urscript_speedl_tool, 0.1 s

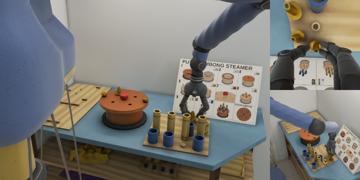R 296 646 1173, 0 100 -1, -94 0 35, 31, tips 0 -27 177, 15 26 178, -15 26 178. Base. Camera 696, 0 40 92, 100 0 0

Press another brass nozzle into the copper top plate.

speedl(in_tool([0.000, 0.000, 0.000, 0.00, 0.00, 0.00]), a=5)
rq_move(203)
set_thumb([0.000, 0.000, 0.000])
set_index([0.000, 0.000, 0.000])
set_middle([0.000, 0.000, 0.000])
set_base([0.000, 0.000, 0.00])
